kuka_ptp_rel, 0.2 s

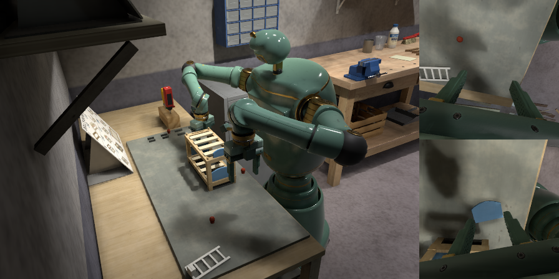R joints 116 50 -108 133 -118 94 127, 392 -189 57, -1 0 -100, -96 -28 1, 52. L joints 121 64 -87 113 -123 129 -85, 463 309 199, 1 0 -100, -100 0 -1, 76. Torso joints 211. Base. Camera 852 991 763, -33 -81 -48, -91 41 -7

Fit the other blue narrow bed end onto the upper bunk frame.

R: PTP_REL {A1 -1.10, A2 -0.09, A3 -0.43, A4 0.04, A5 -1.63, A6 -1.04, A7 0.95}
R: GRIP(69.4)
